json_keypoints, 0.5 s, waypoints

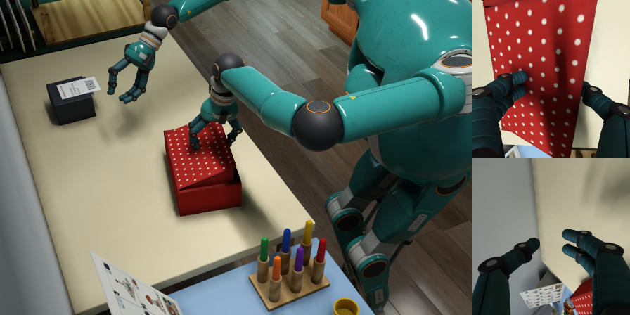R 728 -215 159, 63 42 -65, -64 -20 -75, 30, tips 0 -24 146, 12 23 147, -12 23 147. L 518 -14 115, 16 -11 -98, -99 0 -16, 67, tips 0 44 146, 12 -39 146, -12 -43 146. Base. Camera 718 1046 1039, -18 -72 -67, -97 24 1
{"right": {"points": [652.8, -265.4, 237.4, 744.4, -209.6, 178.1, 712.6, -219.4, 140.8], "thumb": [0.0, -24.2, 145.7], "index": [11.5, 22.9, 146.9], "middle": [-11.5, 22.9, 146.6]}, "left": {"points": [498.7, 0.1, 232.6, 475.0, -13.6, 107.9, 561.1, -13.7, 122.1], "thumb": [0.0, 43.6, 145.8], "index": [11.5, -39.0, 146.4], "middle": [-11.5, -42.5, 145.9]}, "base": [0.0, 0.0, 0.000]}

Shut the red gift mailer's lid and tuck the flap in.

{"right": {"points": [653.5, -265.2, 237.2, 745.0, -209.5, 177.8, 713.3, -219.2, 140.7], "thumb": [0.0, -23.6, 145.7], "index": [11.5, 23.0, 146.9], "middle": [-11.5, 23.0, 146.5]}, "left": {"points": [532.5, -7.6, 228.9, 478.5, -13.2, 115.5, 552.8, -13.3, 104.9], "thumb": [0.0, 35.9, 144.9], "index": [11.5, -35.5, 146.3], "middle": [-11.5, -37.7, 146.4]}, "base": [0.1, 0.2, 0.000]}
